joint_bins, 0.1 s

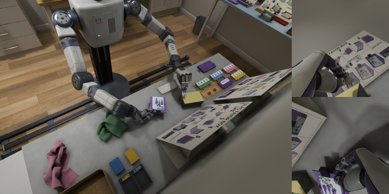R joints 53 9 -27 57 65 -80 99, 696 -6 48, -1 98 -17, 28 -16 -95, 0, tips 15 38 124, 23 51 125, 6 52 125, -10 43 56, -22 42 51. L joints 30 50 -38 99 145 12 -90, 684 240 106, 80 -27 -54, -51 18 -84, 0, tips 15 -40 124, 24 -51 126, 7 -51 125, -10 -42 56, -22 -42 51. Torso joints 583. Base. Camera 964 -326 802, -41 38 -83, 55 83 11

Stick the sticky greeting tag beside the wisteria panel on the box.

128 128 128 128 128 128 128 0 128 128 128 128 128 128 128 128 128 128 128 128 128 128 128 138 124 113 136 142 151 115 0 128 128 128 128 128 128 128 128 128 128 128 128 128 128 128 128 128 128 128
